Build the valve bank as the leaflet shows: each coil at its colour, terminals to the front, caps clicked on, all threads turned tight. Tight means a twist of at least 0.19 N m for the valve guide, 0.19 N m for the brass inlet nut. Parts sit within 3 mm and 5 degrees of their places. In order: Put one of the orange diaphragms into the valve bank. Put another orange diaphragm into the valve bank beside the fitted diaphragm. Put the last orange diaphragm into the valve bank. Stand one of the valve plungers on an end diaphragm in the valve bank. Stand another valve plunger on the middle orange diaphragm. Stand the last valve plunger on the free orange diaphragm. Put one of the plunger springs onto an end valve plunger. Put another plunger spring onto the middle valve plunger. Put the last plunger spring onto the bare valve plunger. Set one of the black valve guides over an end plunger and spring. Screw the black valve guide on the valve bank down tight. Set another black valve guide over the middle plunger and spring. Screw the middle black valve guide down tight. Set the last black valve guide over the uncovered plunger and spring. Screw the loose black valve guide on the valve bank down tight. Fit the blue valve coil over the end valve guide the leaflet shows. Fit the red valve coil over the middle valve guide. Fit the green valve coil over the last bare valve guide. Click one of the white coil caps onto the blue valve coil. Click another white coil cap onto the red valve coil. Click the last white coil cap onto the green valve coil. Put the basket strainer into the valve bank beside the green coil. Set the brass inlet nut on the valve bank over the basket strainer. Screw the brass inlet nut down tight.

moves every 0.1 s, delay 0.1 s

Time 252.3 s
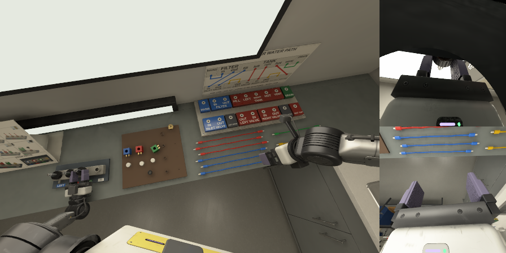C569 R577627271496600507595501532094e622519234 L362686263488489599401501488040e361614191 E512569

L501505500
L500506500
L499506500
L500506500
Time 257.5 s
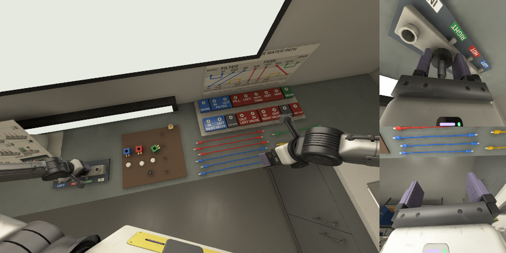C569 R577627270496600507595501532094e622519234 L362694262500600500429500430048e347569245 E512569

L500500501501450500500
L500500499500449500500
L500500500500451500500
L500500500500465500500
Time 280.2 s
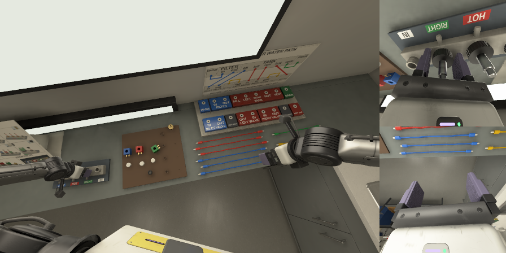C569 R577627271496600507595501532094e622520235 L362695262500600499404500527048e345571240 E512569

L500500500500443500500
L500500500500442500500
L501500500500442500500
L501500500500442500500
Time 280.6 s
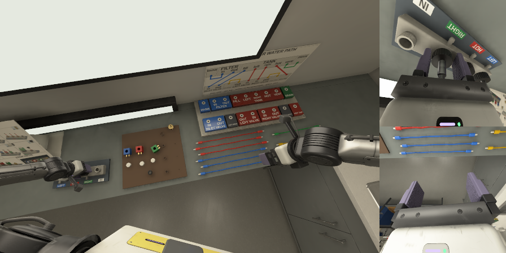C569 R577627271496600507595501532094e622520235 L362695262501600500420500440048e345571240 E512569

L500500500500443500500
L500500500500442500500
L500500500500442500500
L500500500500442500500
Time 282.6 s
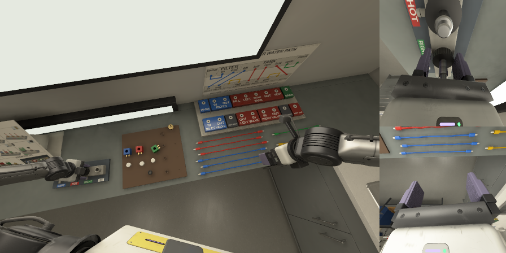C569 R577627271496600507595501532094e622520235 L362695262499600500496500600048e345572240 E512569

L499500500500465500500
L500500501500486500500
L500500500
L500500500500500500487
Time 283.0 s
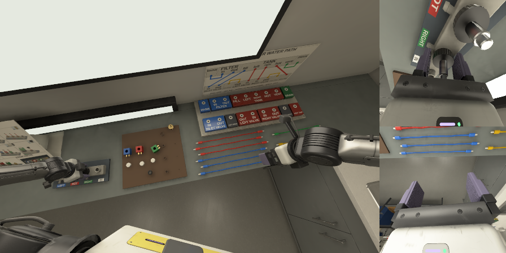C569 R577627271496600507595501532094e622520235 L362695262500600500455500590048e345572240 E512569

hold
hold
hold
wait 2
L501500499500503500500
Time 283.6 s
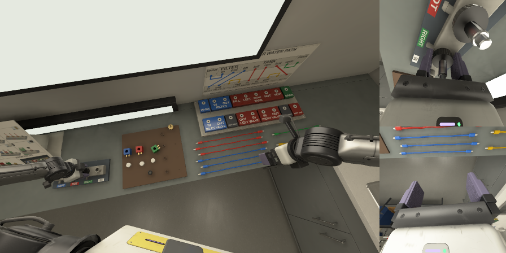C569 R577627271496600507595501532094e622520235 L362695262499600500456500590040e345572240 E512569

L501500499500521500492
L501500499500540500500
L501500499500551500500
L501500498500554500500
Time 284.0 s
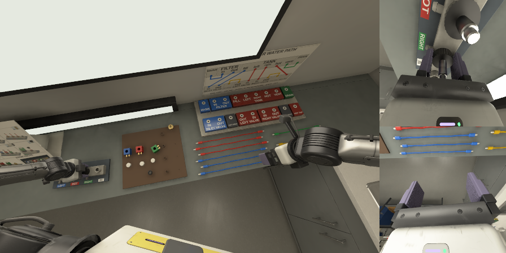C569 R577627271496600507595501532094e622520235 L362695262499600500481500598040e345572240 E512569

L501500498500554500500
L501500498499554500500
L501500498499554500500
L501500498500554500500
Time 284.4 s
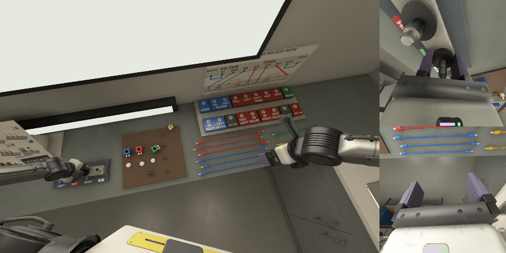C569 R577627271496600507595501532094e622520235 L362695262499600500554500584040e345572240 E512569

L501500498499554500500
L501500498499554500500
L500500498499554500500
L500500498499553500500
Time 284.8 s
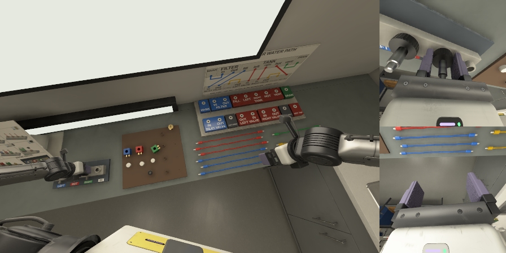C569 R577627271496600507595501532094e622520235 L362695262500600501597500524040e345572240 E512569

L500500498500553500500
L500500498500554500500
L500500498500554501500
L500500498500554501500
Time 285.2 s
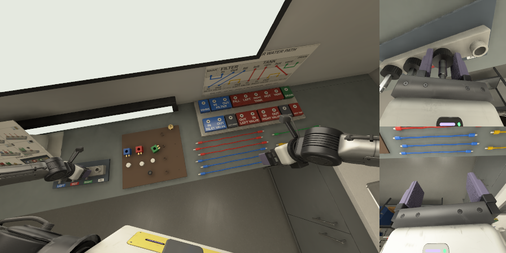C569 R577627271496600507595501532094e621520235 L362695262501600501587500451040e345572240 E512569

L500500498500554501500
L500500498500553501500
L500500498500553501500
L500500498500554501500
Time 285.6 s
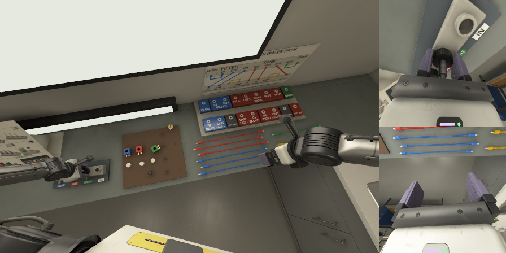C569 R577627271496600507595501532094e622520235 L362695262501600501539500408040e345572240 E512569

L500500498500554500500
L500500498500553500500
L500500498500548500500
L500499499500543500500
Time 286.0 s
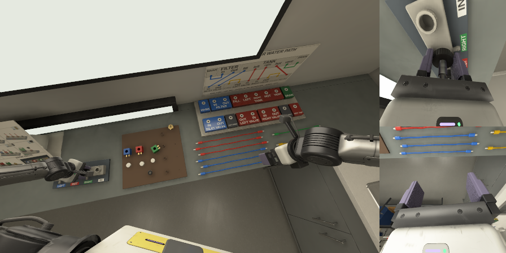C569 R577627271496600507595501532094e622520235 L362695262501600500457500410040e345572240 E512569

L500499499500541500500
L500499499500541500500
L500499499500541500500
L500499499500539500500
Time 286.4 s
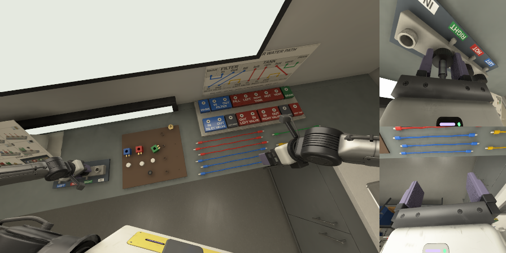C569 R577627271496600507595501532094e622520235 L362695262500600500415500448040e345572240 E512569

L499499500500530500500
L499499502501519500500
L499499503501511500500
L500499502501507500500
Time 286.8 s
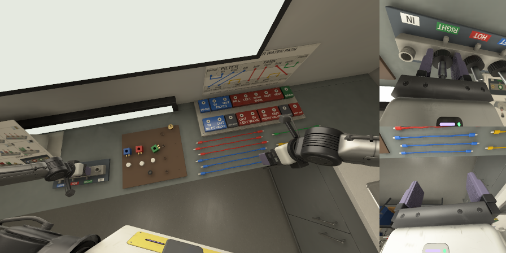C569 R577627271496600507595501532094e622520235 L362695261500600499401500487040e345572240 E512569

L500499501500506500500
L500499501500506500500
L500499501500506500500
L500499501500505500500
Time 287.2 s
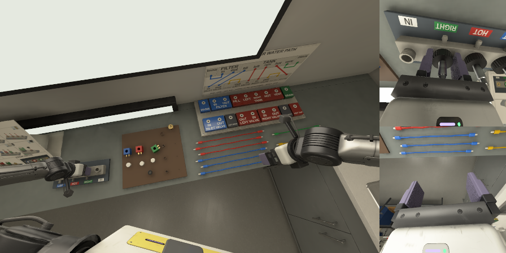C569 R577627271496600507595501532094e622520235 L362695262500600499400500493040e345572240 E512569

hold
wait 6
L500498500500502500510
hold
hold
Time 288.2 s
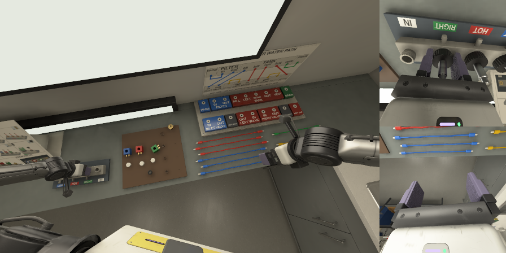C569 R577627271496600507595501532094e622520235 L362695262500600499400500496040e345572240 E512569

hold
L500499500
hold
hold
hold
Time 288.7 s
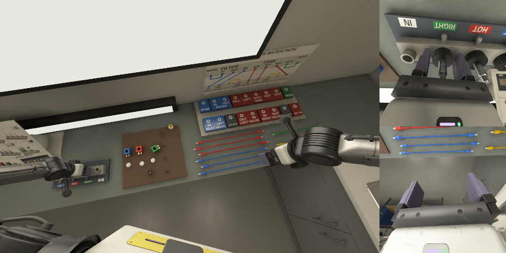C569 R577627271496600507595501532094e622520235 L362695262500600499400500498050e345571240 E512569

hold
hold
L500501499
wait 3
L500488500
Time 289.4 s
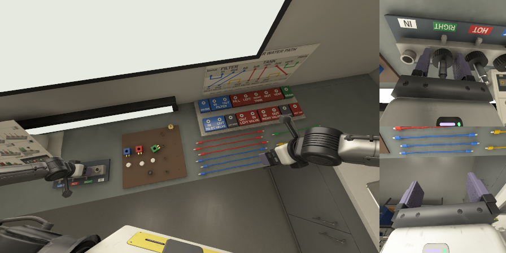C569 R577627271496600507595501532094e622520235 L362695261500600499400500498050e345572240 E512569

L500474500
L500460502500498500500e506455522
L503455502500494499500e509449522
L508464504500483499500e507463512
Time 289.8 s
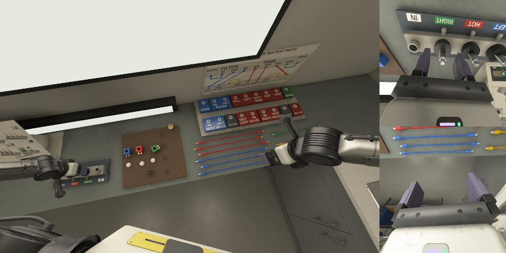C569 R577627271496600507595501532094e622520235 L362683262500600499400500495050e346561245 E512569

L513479507500473500500e502482500
L517492508500467500500
L518496509500466500497
L518498510500466500500
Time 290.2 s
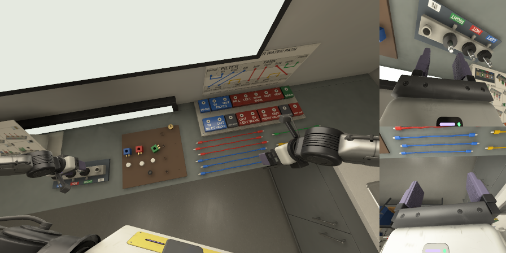C569 R577627271496600507595501532094e621519235 L368675265500600500409500458050e348551247 E512569

L519501510500466500500
L519502510500466500500
L519503511500466500500
L519503511500466500500
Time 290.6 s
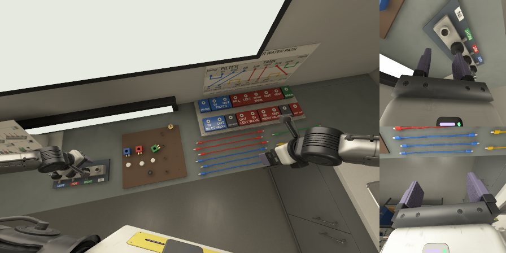C569 R577627271496600507595501532094e621519235 L375675269500600500439500421047e346556244 E512569

L519504510500466500500
L518504510500466500500
L518505511500466500500
L519505511501466500500
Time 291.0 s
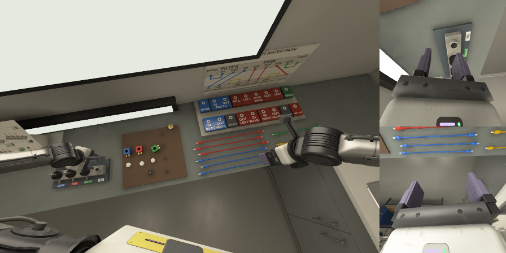C569 R577627271496600507595501532094e621519235 L383676273500600500484500401047e346563243 E512569

L519506510501466500500
L518505510500466500500
L517506510500466500500
L518506510500466500500
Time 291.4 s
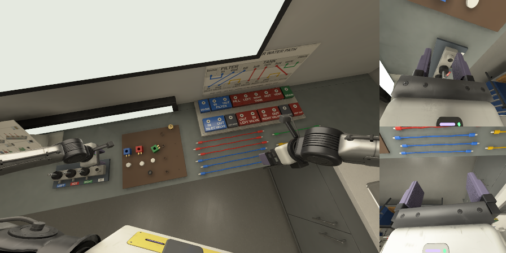C569 R577627271496600507595501532094e621519235 L391679277500600500532500405047e346573242 E512569

L518506510500466500500
L518506510500466500500
L517507510500466500500
L518508510500466500500
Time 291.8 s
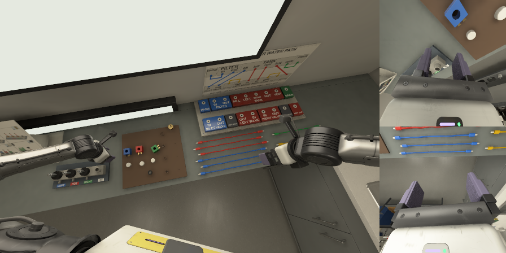C569 R577627271496600507595501532094e621519235 L398681281500600500573500431047e347583242 E512569

L518508509500466500500
L517508509500466500500
L516509509500466500500
L516510509501467500500
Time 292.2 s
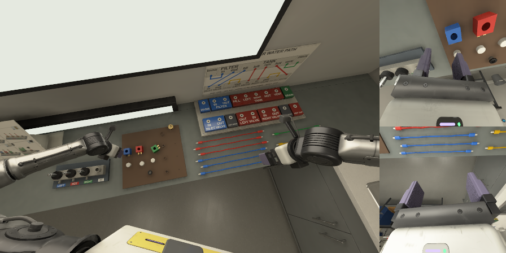C569 R577627271496600507595501532094e621519235 L405685285500600500596500473047e351594242 E512569

L515511508501469500500
L511511506500477500500
L507511504500485500500
L504508503500492500500
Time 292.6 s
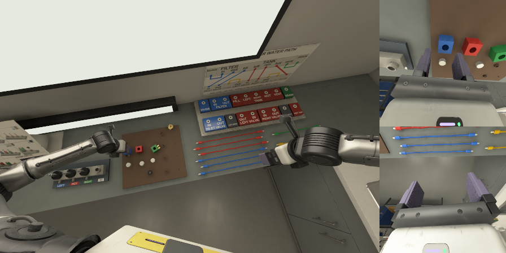C569 R577627271496600507595501532094e621519235 L411689288500600500599500512047e355605241 E512569

L503505501500496500500
hold
hold
hold
L500512501
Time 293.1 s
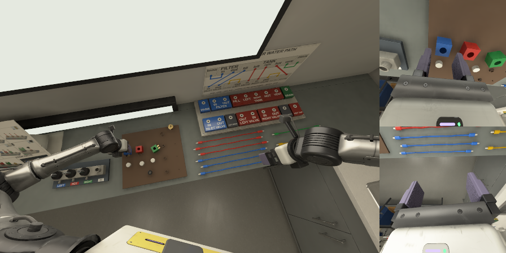C569 R577627271496600507595501532094e621519235 L412691289500600500598500518047e357608241 E512569

L500523502
L501527501
L500522501
L499513500
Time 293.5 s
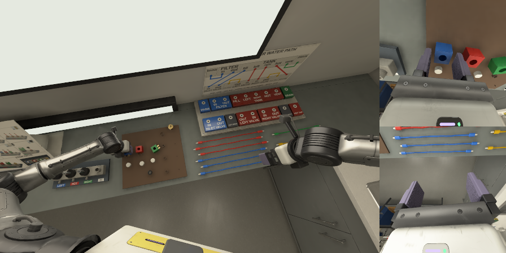C569 R577627271496600507595501532094e621519235 L412698289500600500598500517047e359613240 E512569

L500505500
hold
L500500500500500500460
L500499500500500500460
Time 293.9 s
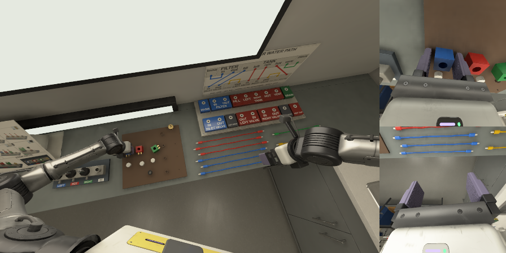C569 R577627271496600507595501532094e621519235 L412702289500600500598500517047e361615240 E512569

L500499500500500500460
hold
L500500500500500500461
hold
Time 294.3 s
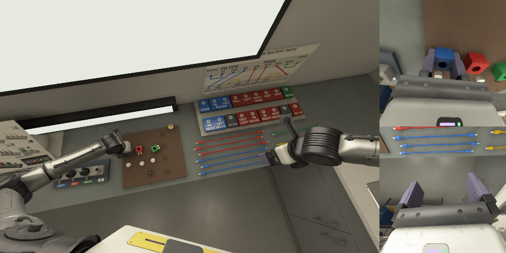C569 R577627271496600507595501532094e621519235 L412701289500600500598500517034e361615240 E512569

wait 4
L499489500
L497476499
L486464496
L474459490500501500500
